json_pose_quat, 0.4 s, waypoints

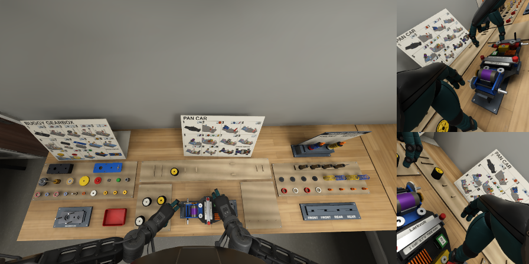R 144 -104 99, 10 -7 -99, 92 38 6, 75, tips 15 1 124, 23 92 125, 6 92 125, -10 40 66. L 97 126 98, -2 -14 -99, -81 58 -6, 76, tips 15 -1 125, 24 -92 125, 6 -93 125, -10 -40 66. Base. Head 0 69. Camera 216 0 887, 36 0 -93, 0 -100 0
{"right": {"position": [0.144, -0.104, 0.099], "rotation": [0.060, 0.557, 0.828, -0.003], "gripper": 0.075, "thumb": [0.015, 0.001, 0.124], "index": [0.023, 0.092, 0.125], "middle": [0.006, 0.092, 0.125], "ring": [-0.010, 0.040, 0.066]}, "left": {"position": [0.097, 0.126, 0.098], "rotation": [0.040, 0.453, -0.889, 0.057], "gripper": 0.076, "thumb": [0.015, -0.001, 0.125], "index": [0.024, -0.092, 0.125], "middle": [0.006, -0.093, 0.125], "ring": [-0.010, -0.040, 0.066]}, "base": [0.000, 0.000, 0.000], "head": [-0.002, 1.201]}

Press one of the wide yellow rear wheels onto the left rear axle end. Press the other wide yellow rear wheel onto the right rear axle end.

{"right": {"position": [0.204, 0.000, 0.097], "rotation": [0.145, 0.330, 0.933, -0.017], "thumb": [0.015, 0.002, 0.125], "index": [0.024, 0.092, 0.125]}, "left": {"position": [0.122, 0.174, 0.078], "rotation": [0.101, 0.641, -0.748, 0.140], "gripper": 0.075, "thumb": [0.015, -0.002, 0.125], "index": [0.024, -0.092, 0.126], "middle": [0.006, -0.091, 0.125], "ring": [-0.010, -0.040, 0.067]}, "head": [-0.005, 1.201]}
